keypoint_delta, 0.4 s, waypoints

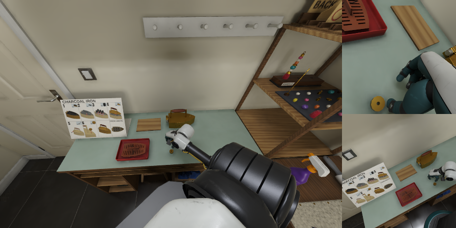R -7 705 398, -4 99 -14, -64 8 77, 22, tips 15 21 124, 15 73 125, 7 44 74, -10 40 66, -22 39 59. Base. Camera 762, 0 72 70, 100 0 0

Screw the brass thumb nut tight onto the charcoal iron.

R507508461522505535488498499t499500500i500500500m500499500r500500500l500500500 B500500500
